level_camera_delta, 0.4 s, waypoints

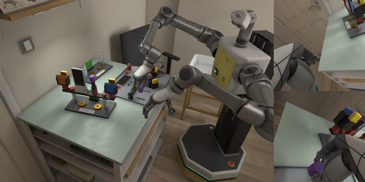R 27 758 1023, 0 100 0, -83 0 -56, 24, tips 15 31 134, 26 71 135, 6 71 135, -12 47 60. L 103 639 674, 0 100 0, 99 0 12, 104, tips 9 10 133, 25 -112 135, 6 -113 135, -11 -113 131. Base. Camera 872, 0 61 79, 100 0 0

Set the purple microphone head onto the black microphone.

R438498517500524501485t500521493i499490497m500489496r500500500 L500500500500500500500 B500500500
